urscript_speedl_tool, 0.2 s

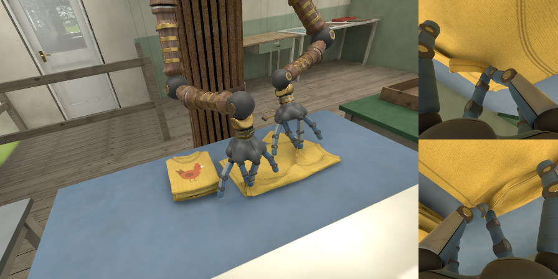R 82 545 560, 6 99 -11, 43 -13 -90, 0, tips 0 -14 183, 116 0 177, 0 5 182, -116 0 177. L 318 546 754, 17 87 -47, -30 50 81, 0, tips 0 6 180, 116 0 177, -3 -8 183, -116 0 177. Base. Camera 586, -6 54 84, 99 11 0

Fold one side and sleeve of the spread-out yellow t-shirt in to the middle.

speedl(in_tool([-0.011, -0.003, -0.008, -0.18, -0.02, 0.02]), a=5) # right
rq_move(255) # right
set_thumb([0.000, 0.000, 0.000]) # right
set_index([0.000, 0.000, 0.000]) # right
set_middle([0.000, 0.000, 0.000]) # right
set_ring([0.000, 0.000, 0.000]) # right
speedl(in_tool([0.000, 0.000, 0.000, 0.00, 0.00, 0.00]), a=5) # left
rq_move(254) # left
set_thumb([0.000, 0.000, 0.000]) # left
set_index([0.000, 0.000, 0.000]) # left
set_middle([0.000, 0.000, 0.000]) # left
set_ring([0.000, 0.000, 0.000]) # left
set_base([0.000, 0.000, 0.00])
